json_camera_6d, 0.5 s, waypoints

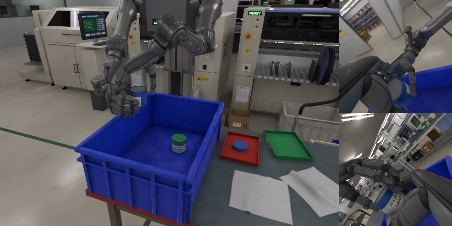R -116 -50 828, 97 16 -18, -24 48 -85, 54, tips 17 20 148, 24 92 149, 4 92 149, -15 85 145, -33 87 130. L -113 -82 814, -2 87 49, 100 1 2, 79, tips 18 -8 148, 25 -104 149, 4 -104 149, -15 -104 145, -32 -107 129. Camera 1402, 0 -89 -45
{"right": {"position": [-0.116, -0.050, 0.828], "rotation": [0.046, -0.865, -0.500, -0.235, 0.477, -0.847], "gripper": 0.054, "thumb": [0.017, 0.020, 0.148], "index": [0.024, 0.092, 0.149], "middle": [0.004, 0.092, 0.149], "ring": [-0.015, 0.085, 0.145], "little": [-0.033, 0.087, 0.130]}, "left": {"position": [-0.113, -0.082, 0.814], "rotation": [-0.015, -0.490, 0.871, 1.000, 0.010, 0.023], "gripper": 0.079, "thumb": [0.018, -0.008, 0.148], "index": [0.025, -0.104, 0.149], "middle": [0.004, -0.104, 0.149], "ring": [-0.015, -0.104, 0.145], "little": [-0.032, -0.107, 0.129]}}

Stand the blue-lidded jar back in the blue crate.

{"right": {"position": [-0.116, -0.051, 0.827], "rotation": [0.047, -0.865, -0.499, -0.235, 0.476, -0.847], "gripper": 0.039, "thumb": [0.022, 0.059, 0.137], "index": [0.024, 0.067, 0.144], "middle": [0.006, 0.077, 0.145], "ring": [-0.015, 0.085, 0.145], "little": [-0.033, 0.087, 0.130]}, "left": {"position": [-0.113, -0.083, 0.814], "rotation": [-0.015, -0.490, 0.871, 1.000, 0.010, 0.022], "gripper": 0.068, "thumb": [0.018, -0.013, 0.148], "index": [0.025, -0.099, 0.149], "middle": [0.005, -0.097, 0.149], "ring": [-0.015, -0.098, 0.145], "little": [-0.032, -0.100, 0.130]}}
